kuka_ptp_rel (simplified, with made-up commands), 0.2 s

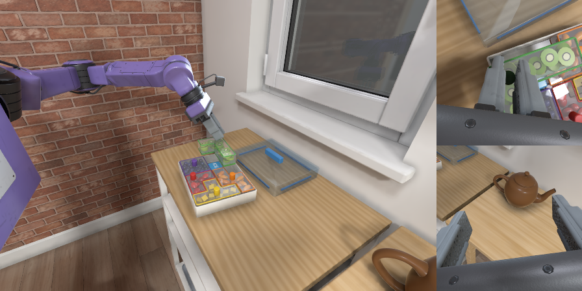R joints 137 114 73 111 -31 -80 140, 442 -438 318, 70 61 -37, 72 -60 36, 94. L joints 70 72 111 114 56 75 -6, 552 270 119, 48 -24 -85, -45 -89 -1, 15. Torso joints 624. Base. Camera 365 -286 425, 27 82 -51, 95 -32 -1

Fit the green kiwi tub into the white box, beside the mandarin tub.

R: PTP_REL {A1 0.01, A2 0.35, A3 0.38, A4 0.39, A5 0.04, A6 -0.25, A7 0.29}
L: PTP_REL {A1 -0.66, A2 -0.62, A3 -0.50, A4 -0.75, A5 -0.31, A6 -1.62, A7 1.14}
L: GRIP(0.4)
